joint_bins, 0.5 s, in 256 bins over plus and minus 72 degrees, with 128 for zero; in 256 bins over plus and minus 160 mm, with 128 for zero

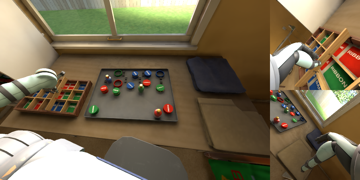R joints 88 147 -61 137 149 -67 10, 298 -363 342, -1 0 -100, 92 39 -1, 81, tips 13 -10 103, 18 89 104, 3 90 105. L joints -32 84 20 110 74 -104 150, 286 641 78, 2 10 -100, 16 -98 -9, 0, tips 13 -32 104, 19 -44 106, 4 -44 105. Torso joints 200. Camera 157 26 548, 51 22 -83, 32 -95 -6

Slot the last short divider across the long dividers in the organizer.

128 128 128 128 128 128 128 255 128 128 128 128 128 128 128 128 128 132 130 122 125 130 128 127 0 128 128 128 128 128 128 128 128 128 128
